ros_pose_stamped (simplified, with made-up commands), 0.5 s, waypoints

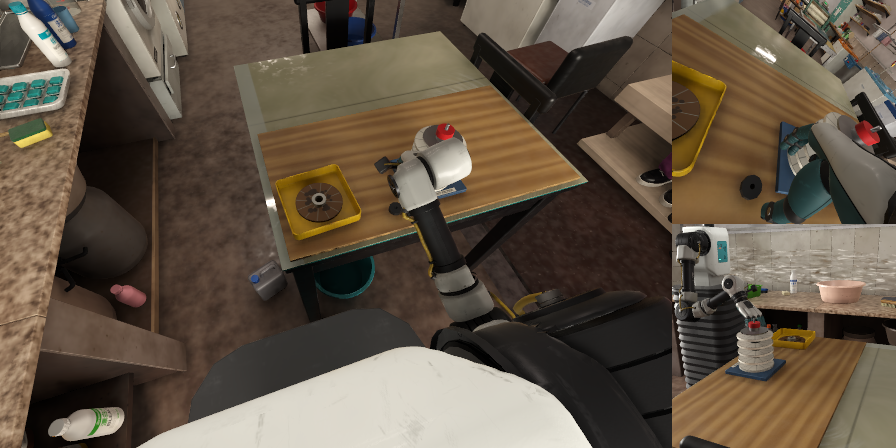R 439 -328 108, 0 1 -100, 95 -31 0, 73, tips 15 2 125, 23 90 126, 6 91 126, -10 40 66, -21 39 59. Base. Camera 69 -25 670, 48 -16 -86, -31 -95 1
pose: {position: {x: 0.4387, y: -0.3282, z: 0.1083}, orientation: {x: -0.810, y: -0.587, z: -0.003, w: 0.002}}
gripper: {position: 0.0732}
thumb: {thumb_x: 0.0147, thumb_y: 0.0023, thumb_z: 0.1247}
index: {index_x: 0.0234, index_y: 0.0904, index_z: 0.1256}
middle: {middle_x: 0.0059, middle_y: 0.0907, middle_z: 0.1256}
ring: {ring_x: -0.0101, ring_y: 0.0403, ring_z: 0.0662}
little: {little_x: -0.0215, little_y: 0.0387, little_z: 0.0595}
base: {forward: 0.0000, left: 0.0000, turn_left: 0.000}

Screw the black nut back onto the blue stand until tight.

pose: {position: {x: 0.4307, y: -0.3160, z: 0.0541}, orientation: {x: -0.820, y: -0.572, z: -0.003, w: 0.002}}
gripper: {position: 0.0735}
thumb: {thumb_x: 0.0147, thumb_y: 0.0024, thumb_z: 0.1247}
index: {index_x: 0.0243, index_y: 0.0907, index_z: 0.1257}
middle: {middle_x: 0.0059, middle_y: 0.0909, middle_z: 0.1259}
ring: {ring_x: -0.0101, ring_y: 0.0403, ring_z: 0.0663}
little: {little_x: -0.0212, little_y: 0.0387, little_z: 0.0595}
